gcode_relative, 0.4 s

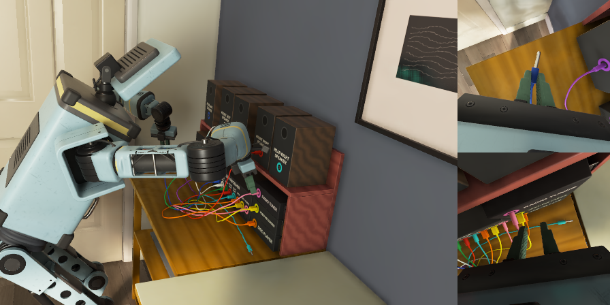R 585 -242 954, 37 -6 -93, -16 -99 0, 25. L 461 401 882, 21 30 -93, 82 -57 0, 11. Base. Camera -69 -1401 1537, 41 85 -33, 91 -40 9

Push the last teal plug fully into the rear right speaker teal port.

T1 G91 G1 X-16.9 Y-47.2 Z-17.9 A0.2 B0.2 C-14.4 S29.6
T2 G91 G1 X27.8 Y-2.9 Z45.4 A0.0 B-0.4 C-15.8 S0.3
M100 (base) -0.3 0.0 0.0
